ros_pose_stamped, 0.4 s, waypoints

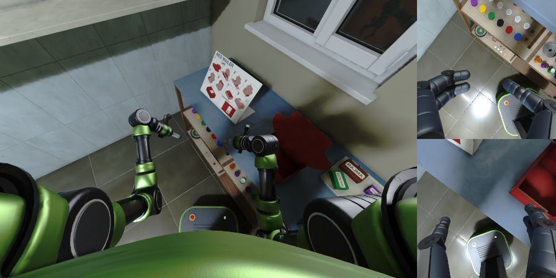R 457 -155 155, 39 -11 -91, -26 -97 0, 126, tips 0 -75 145, 12 73 147, -12 73 147. L 550 217 107, 36 -9 -93, -38 -92 -6, 52, tips 0 36 133, 12 -34 134, -12 -34 134. Base. Camera 99 1 833, 50 0 -87, 1 -100 0
right_pose: {position: {x: 0.4567, y: -0.1555, z: 0.1553}, orientation: {x: 0.970, y: -0.127, z: 0.206, w: 0.030}}
right_gripper: {position: 0.1261}
right_thumb: {thumb_x: 0.0000, thumb_y: -0.0750, thumb_z: 0.1454}
right_index: {index_x: 0.0115, index_y: 0.0735, index_z: 0.1466}
right_middle: {middle_x: -0.0115, middle_y: 0.0734, middle_z: 0.1467}
left_pose: {position: {x: 0.5503, y: 0.2168, z: 0.1073}, orientation: {x: 0.961, y: -0.198, z: 0.191, w: 0.009}}
left_gripper: {position: 0.0523}
left_thumb: {thumb_x: 0.0000, thumb_y: 0.0355, thumb_z: 0.1328}
left_index: {index_x: 0.0115, index_y: -0.0337, index_z: 0.1336}
left_middle: {middle_x: -0.0115, middle_y: -0.0340, middle_z: 0.1338}
base: {forward: 0.0000, left: 0.0000, turn_left: 0.000}

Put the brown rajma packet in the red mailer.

right_pose: {position: {x: 0.4567, y: -0.1551, z: 0.1787}, orientation: {x: 0.970, y: -0.127, z: 0.207, w: 0.030}}
right_thumb: {thumb_x: 0.0000, thumb_y: -0.0750, thumb_z: 0.1455}
right_index: {index_x: 0.0115, index_y: 0.0737, index_z: 0.1465}
right_middle: {middle_x: -0.0115, middle_y: 0.0737, middle_z: 0.1466}
left_pose: {position: {x: 0.5502, y: 0.2172, z: 0.1302}, orientation: {x: 0.961, y: -0.198, z: 0.191, w: 0.009}}
left_thumb: {thumb_x: 0.0000, thumb_y: 0.0354, thumb_z: 0.1325}
left_index: {index_x: 0.0115, index_y: -0.0347, index_z: 0.1336}
left_middle: {middle_x: -0.0115, middle_y: -0.0343, middle_z: 0.1339}
